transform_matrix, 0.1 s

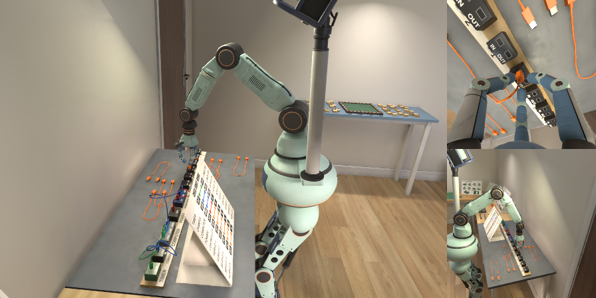R 469 -131 89, 0 0 -100, 49 -87 0, 25, tips 0 -21 146, 17 10 147, -17 10 147. Base. Camera 201 1372 843, 6 -91 -41, -100 -8 4
matrix: 0.872 0.489 0.002 0.469 0.489 -0.872 0.004 -0.131 0.004 -0.003 -1.000 0.089; gripper: 0.025; thumb: 0.000 -0.021 0.146; index: 0.017 0.010 0.147; middle: -0.017 0.010 0.147
base: 0.000 0.000 0.000

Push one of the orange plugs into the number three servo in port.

matrix: 0.873 0.488 0.001 0.469 0.488 -0.873 0.005 -0.132 0.003 -0.004 -1.000 0.089; gripper: 0.015; thumb: 0.000 -0.016 0.146; index: 0.013 0.008 0.147; middle: -0.012 0.007 0.147
